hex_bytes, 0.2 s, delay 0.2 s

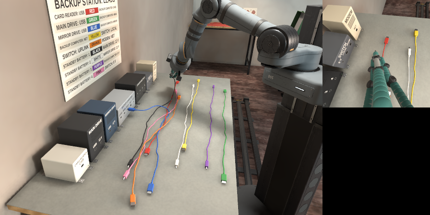R 74 457 1331, -17 67 73, 77 -37 52, 13. Base. Camera 552, 1 45 89, 100 -1 0

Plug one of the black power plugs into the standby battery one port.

7A079B76B9298AD6CDFFF800800800
